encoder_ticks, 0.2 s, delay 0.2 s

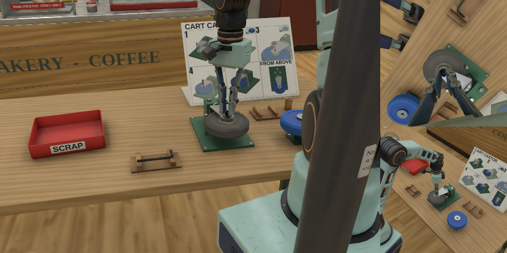R joints 29 22 26 111 -12 50 -126, 468 -60 119, -1 0 -100, 78 63 0, 13. Torso joints 255. Base. Camera -267 366 509, 81 -35 -47, -40 -92 -1
2379,2303,2340,3309,1906,2614,618,13,255,0,0,2048

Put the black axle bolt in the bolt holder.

2357,2301,2312,3311,1922,2610,729,23,255,0,0,2048
